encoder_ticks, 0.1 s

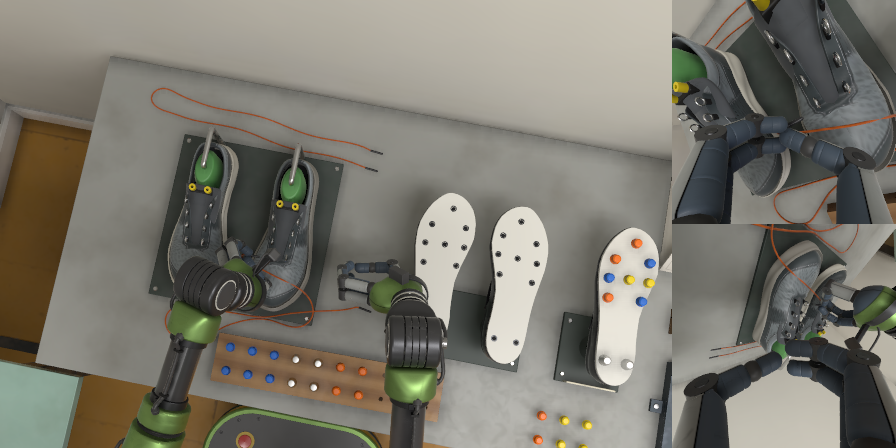R joints -8 5 106 1 -78 -93, 585 -55 175, 29 71 -64, -50 69 53, 3, tips 0 -11 129, 12 10 130, -12 10 131. L joints -9 8 96 20 -98 60, 576 137 92, 47 17 -87, -51 -75 -42, 0, tips 0 4 128, 12 -5 131, -12 -4 130. Torso joints 674. Base. Camera 489 -66 1452, 13 4 -99, 19 -98 -1
1956,2110,3256,2062,1163,988,3,0,-11,129,12,10,130,-12,10,131,1945,2137,3144,2281,934,2729,0,0,4,128,12,-5,131,-12,-4,130,674,0,0,2048

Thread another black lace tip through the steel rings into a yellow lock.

1917,2118,3244,2038,1156,1038,3,0,-11,129,12,10,130,-12,9,131,1947,2148,3105,2279,953,2705,0,0,3,127,12,-3,129,-12,-2,129,674,0,0,2048
